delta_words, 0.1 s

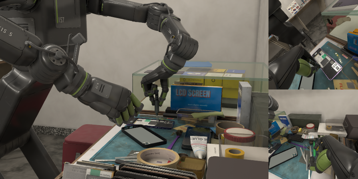R -31 213 699, 20 76 62, 95 0 -30, 16, tips 17 25 107, 17 69 108, 6 44 74, -10 40 66, -21 39 59. L 71 253 980, 2 100 8, 85 3 -53, 2, tips 17 -34 124, 16 -56 126, 6 -45 62, -10 -44 55, -20 -38 54. Base. Camera 349, 0 21 98, 100 1 0

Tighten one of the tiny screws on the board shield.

R right 0 open 1t500499500i500501500m500500499l500500500 L down 2 near 1 ccw 26 close 2t501482494i504519492m500500500r500500500l501500500 B500500500
